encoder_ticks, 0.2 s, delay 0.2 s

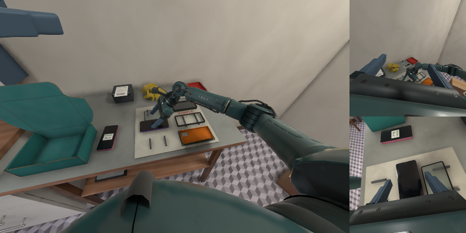R joints 64 25 -69 75 -83 63 -52, 538 -7 62, 1 67 -74, 100 -1 0, 87. L joints 76 57 -17 143 -103 74 35, 354 134 482, 78 -62 -14, -63 -75 -20, 110. Torso joints 409. Base. Head -13 45. Camera 109 -19 489, 69 -16 -70, -23 -97 0
2773,2338,1263,2905,1099,2767,1458,87,2918,2697,1854,3680,874,2892,2442,110,409,0,0,2048,1899,2557

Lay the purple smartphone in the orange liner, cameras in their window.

2682,2357,1343,2880,1206,2722,1307,87,2918,2697,1854,3680,874,2893,2442,110,409,0,0,2048,1899,2557
